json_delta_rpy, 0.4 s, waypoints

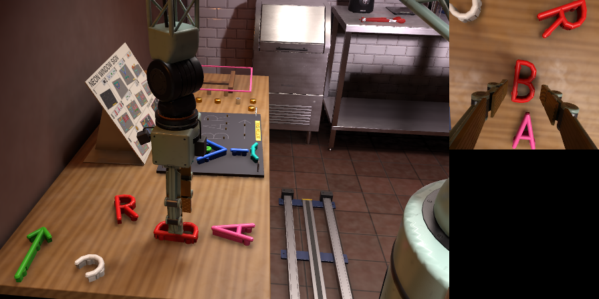R 630 96 64, 0 0 -100, 69 -72 0, 72. Base. Camera -88 520 694, 70 -53 -48, -60 -80 2

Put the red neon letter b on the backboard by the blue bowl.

{"arm": {"position": {"x": 0.5, "y": 0.7, "z": -31.3}, "rotation": {"roll": 0.0, "pitch": 0.1, "yaw": 0.0}}}
